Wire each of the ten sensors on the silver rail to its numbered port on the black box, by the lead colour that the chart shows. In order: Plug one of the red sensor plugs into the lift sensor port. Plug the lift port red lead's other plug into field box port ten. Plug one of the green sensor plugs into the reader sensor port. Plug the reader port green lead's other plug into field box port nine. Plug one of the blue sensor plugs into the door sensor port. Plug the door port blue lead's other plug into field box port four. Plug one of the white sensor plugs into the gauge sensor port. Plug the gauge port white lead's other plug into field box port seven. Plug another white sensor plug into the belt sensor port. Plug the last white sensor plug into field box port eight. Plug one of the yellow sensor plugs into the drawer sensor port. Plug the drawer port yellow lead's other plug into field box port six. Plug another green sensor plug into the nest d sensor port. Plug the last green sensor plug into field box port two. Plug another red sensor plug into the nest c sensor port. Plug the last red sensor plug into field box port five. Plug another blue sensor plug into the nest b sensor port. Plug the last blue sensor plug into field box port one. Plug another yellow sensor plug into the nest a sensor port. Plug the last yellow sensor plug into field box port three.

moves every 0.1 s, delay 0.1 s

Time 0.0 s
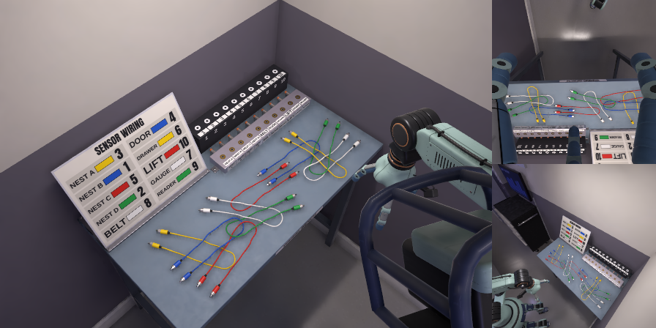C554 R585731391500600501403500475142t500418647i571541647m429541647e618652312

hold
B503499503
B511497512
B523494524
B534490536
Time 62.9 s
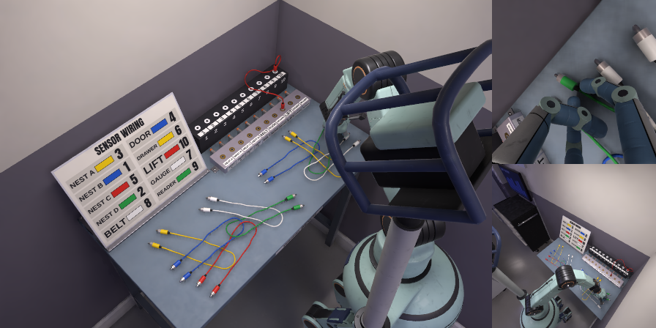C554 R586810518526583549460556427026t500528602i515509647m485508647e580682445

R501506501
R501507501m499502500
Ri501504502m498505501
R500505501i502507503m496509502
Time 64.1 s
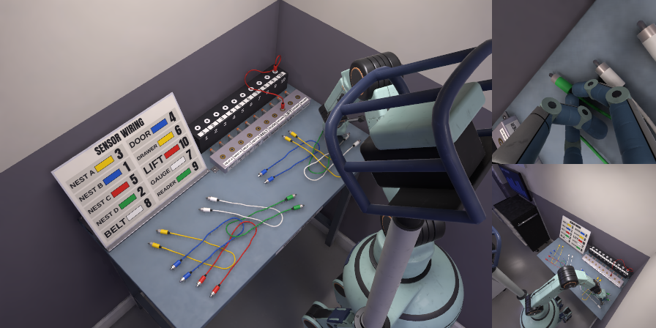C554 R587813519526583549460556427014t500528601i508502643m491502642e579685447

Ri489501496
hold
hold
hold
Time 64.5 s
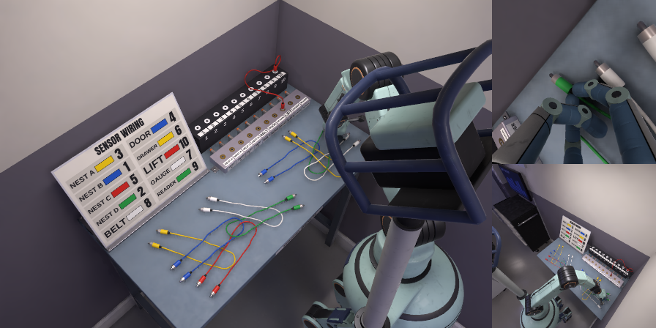C554 R587813519526583549460556427014t500528603i507502643m491503643e579685447

hold
hold
hold
hold
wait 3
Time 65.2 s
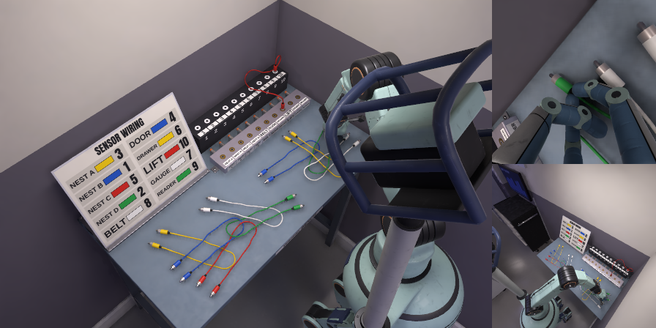C554 R587813519526583549460556427014t500528602i507502643m491503643e579685447

R497489497
R494476494
R493466493
R492461492
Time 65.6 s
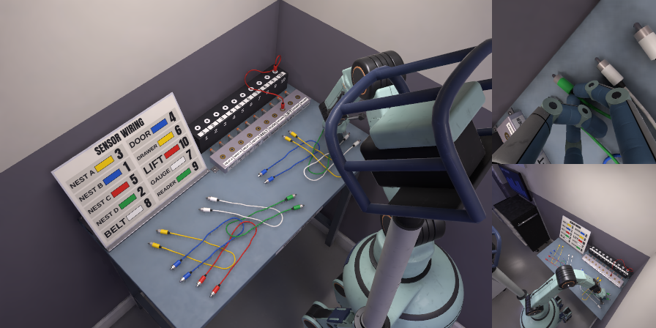C554 R585808518526583549460556427015t500528603i507504644m490505643e579681444

R491454491501499499500
R490447490503497498500
R488442488505496498500
R486440487506495498500
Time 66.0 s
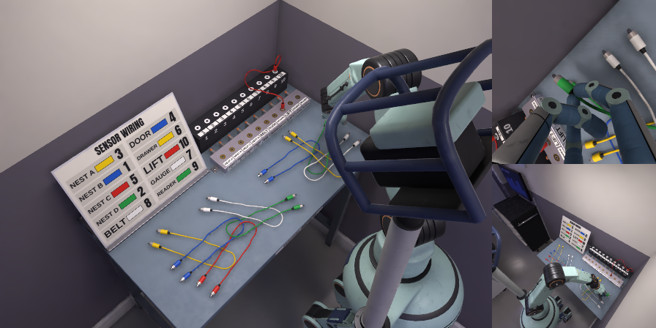C554 R582788514526581552463558428016t500528602i507504644m490505643e582669429

R486440485506495498500
R485440485507494498500
R484439485508494497500
R484440484508494497500
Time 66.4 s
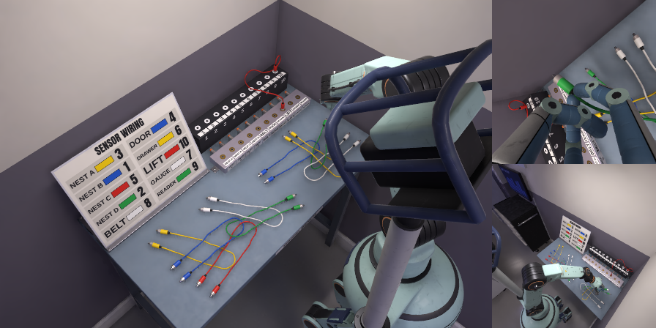C554 R575761508523575562470566431015t500528603i507504644m490505643e587657408

R485440485507494497500
R487440487507494497500
R488439489508494498500
R489439491508493498500
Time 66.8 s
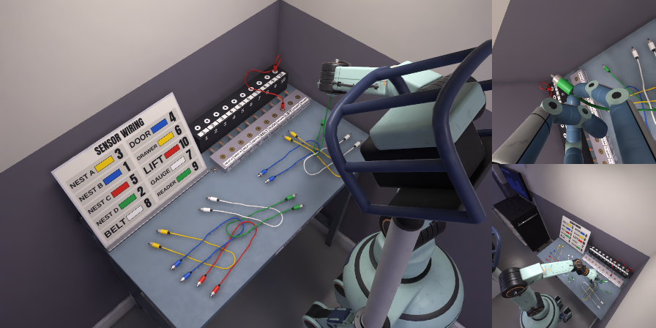C554 R569734501520566572480575437016t500528602i507504644m490505643e596652389

R491437492508493497500
R492438493508494497500
R493436493507494498500
R494436493507495498500
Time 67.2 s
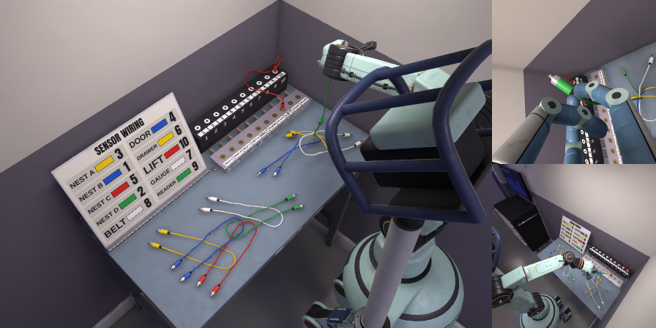C554 R565710498515557581487582444016t500528602i507505644m490505643e604651377

R493437491505496498500
R491438489504497499500
R490445485503498499500
R489451481503498499500
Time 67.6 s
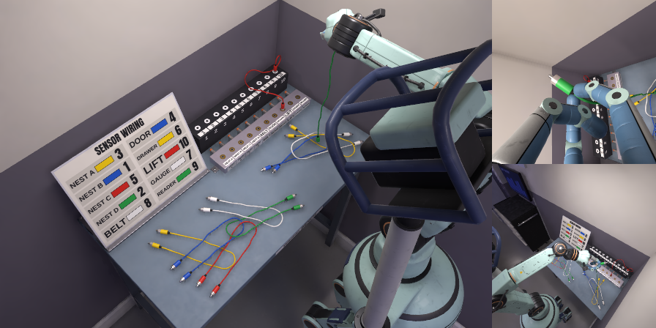C554 R561678493510549587494587451016t500528603i507505644m490505643e610652372

R488460478503498499500
R486467476
R485477476501499500500
R485486476
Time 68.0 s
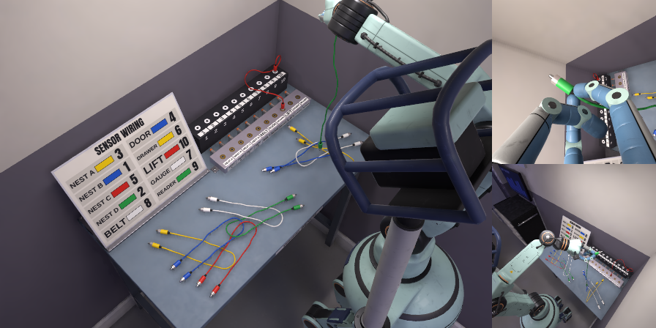C554 R556659483509546588496589454016t500528602i507505644m490505643e614652373

R485492475
R485497476
R486500477
R487501478
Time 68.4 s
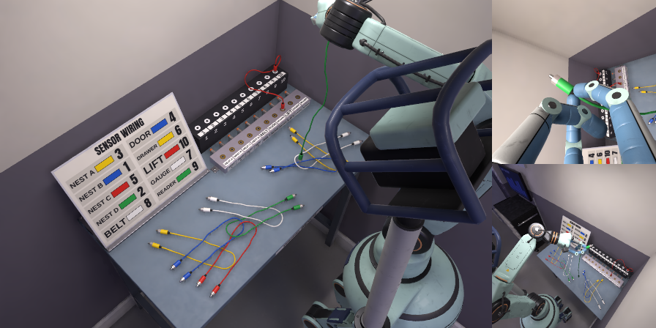C554 R550655472508545589496589455015t500528603i507505644m490505643e618652377

R488501480
R489501483
R493501490
hold
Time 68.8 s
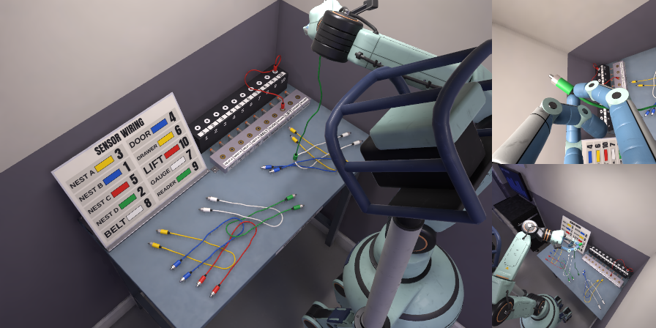C554 R545655463508546589496589455016t500528602i507505644m490505643e619652381

R500500500
hold
hold
hold
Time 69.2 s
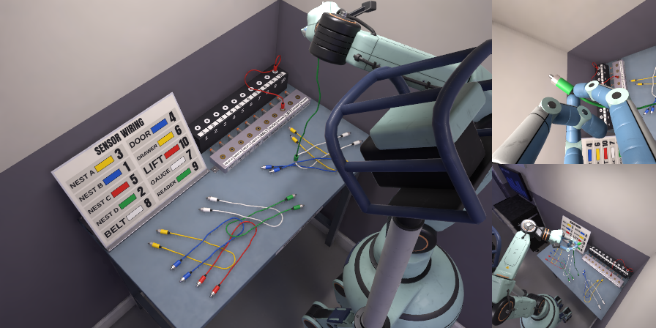C554 R544655462508546589496589454016t500528602i507505644m490505643e618652382

hold
hold
hold
hold
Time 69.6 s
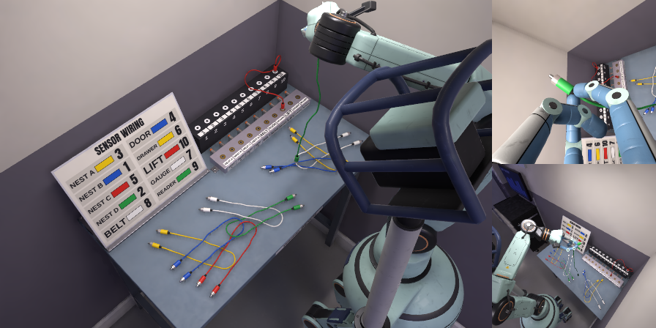C554 R544655462508546589496589454016t500528603i507505644m490505643e618652382

hold
hold
hold
hold
